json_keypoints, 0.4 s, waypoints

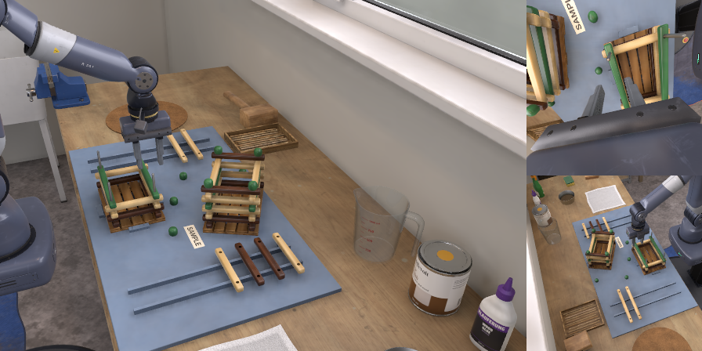R 435 26 153, 1 0 -100, -100 0 -1, 40. Base. Camera 237 -1071 794, 36 77 -53, 91 -41 2
{"arm": {"points": [433.6, 26.0, 273.0, 464.9, 26.3, 153.4, 405.0, 26.6, 152.7]}, "base": [0.0, 0.0, 0.000]}

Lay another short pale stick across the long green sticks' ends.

{"arm": {"points": [456.5, -57.6, 304.1, 487.5, -57.4, 184.4, 427.6, -57.1, 183.8]}, "base": [0.0, 0.2, 0.000]}
